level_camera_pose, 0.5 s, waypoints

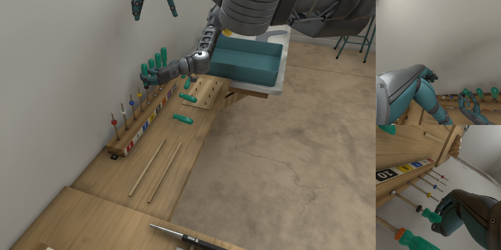R -166 490 873, -93 10 35, -34 4 -94, 18, tips 16 29 124, 23 63 125, 6 61 125, -10 43 56. L -99 245 824, 0 100 0, 99 0 14, 96, tips 15 12 123, 21 -106 124, 4 -106 125, -13 -107 122. Base. Camera 667, 0 65 76, 100 0 0
R459622468407510535466504406018t500500500i500500500m500500500r500500500 L475561456500600500599500514096t500500500i500500500m500500500r500500500 B500500500

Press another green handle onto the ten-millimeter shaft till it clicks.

R459630469407512535466506406003t504539481i498481493m499478488r500500499
